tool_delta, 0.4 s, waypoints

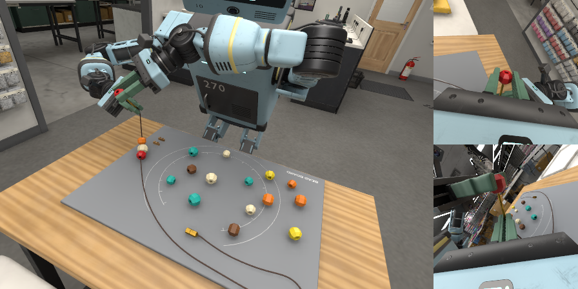R -190 313 604, 75 -1 -66, -51 64 -58, 4. L -217 257 570, -76 59 -27, -49 -25 84, 26. Base. Camera 475, 6 56 83, 99 -11 0

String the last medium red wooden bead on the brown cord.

R500500500500500500496 L478501500500500500474 B500500500
